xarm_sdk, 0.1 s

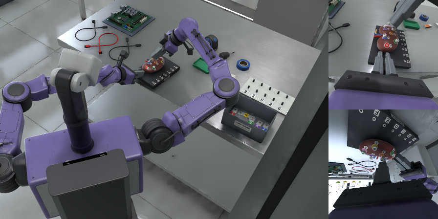R 522 -384 899, 26 57 -78, -94 34 -6, 0. L 498 -305 840, 40 -77 -50, -89 -46 0, 8. Camera -596 -8 1913, 61 -24 -76, -32 -95 4
right.set_servo_cartesian([522.0, -383.9, 898.7, -175.7, 38.8, -107.4])
right.set_gripper_position(0)
left.set_servo_cartesian([497.7, -305.1, 840.1, -180.0, -60.2, -62.3])
left.set_gripper_position(77)

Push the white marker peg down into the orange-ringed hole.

right.set_servo_cartesian([523.5, -383.9, 887.8, -175.7, 38.8, -107.5])
right.set_gripper_position(2)
left.set_servo_cartesian([498.1, -305.2, 837.5, -180.1, -59.7, -62.2])
left.set_gripper_position(84)
